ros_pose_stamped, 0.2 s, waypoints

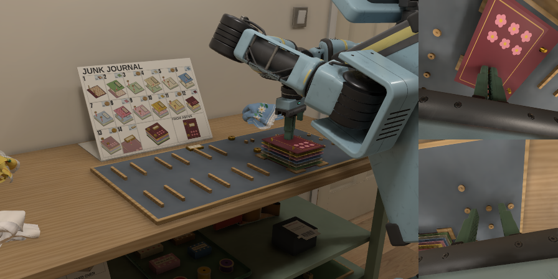R 571 -128 81, 0 0 -100, 11 -99 0, 36. L 441 40 82, -1 0 -100, -26 97 0, 4. Base. Camera -486 1040 514, 76 -57 -32, -59 -81 3
right_pose: {position: {x: 0.5713, y: -0.1280, z: 0.0808}, orientation: {x: 0.998, y: 0.057, z: 0.001, w: 0.001}}
right_gripper: {position: 0.0356}
left_pose: {position: {x: 0.4413, y: 0.0405, z: 0.0822}, orientation: {x: 0.131, y: -0.991, z: -0.001, w: 0.002}}
left_gripper: {position: 0.0038}
base: {forward: 0.0000, left: 0.0000, turn_left: 0.000}

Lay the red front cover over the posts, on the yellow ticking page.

left_pose: {position: {x: 0.4413, y: 0.0404, z: 0.0812}, orientation: {x: 0.131, y: -0.991, z: -0.001, w: 0.003}}
left_gripper: {position: 0.0168}
